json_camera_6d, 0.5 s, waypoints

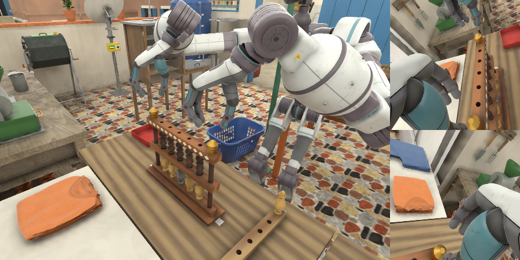R -150 -135 791, 0 87 49, -100 1 -4, 45, tips 22 25 153, 34 91 155, 9 90 154. L 44 -26 595, 0 87 49, 94 17 -30, 44, tips 21 -26 153, 34 -91 155, 9 -90 154. Base. Camera 623, 0 -87 -49
{"right": {"position": [-0.150, -0.135, 0.791], "rotation": [0.039, 0.489, -0.871, -0.999, 0.015, -0.036], "gripper": 0.045, "thumb": [0.022, 0.025, 0.153], "index": [0.034, 0.091, 0.155], "middle": [0.009, 0.090, 0.154]}, "left": {"position": [0.044, -0.026, 0.595], "rotation": [0.344, -0.458, 0.819, 0.939, 0.168, -0.301], "gripper": 0.044, "thumb": [0.021, -0.026, 0.153], "index": [0.034, -0.091, 0.155], "middle": [0.009, -0.090, 0.154]}, "base": [0.000, 0.000, 0.000]}

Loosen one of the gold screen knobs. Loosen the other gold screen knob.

{"right": {"position": [-0.152, -0.109, 0.809], "rotation": [-0.180, 0.481, -0.858, -0.984, -0.089, 0.157], "gripper": 0.045, "thumb": [0.022, 0.026, 0.153], "index": [0.034, 0.091, 0.155], "middle": [0.009, 0.091, 0.154]}, "left": {"position": [0.046, 0.001, 0.612], "rotation": [0.541, -0.412, 0.733, 0.841, 0.266, -0.471], "gripper": 0.044, "thumb": [0.021, -0.026, 0.153], "index": [0.034, -0.091, 0.155], "middle": [0.009, -0.090, 0.154]}, "base": [0.000, 0.000, 0.000]}
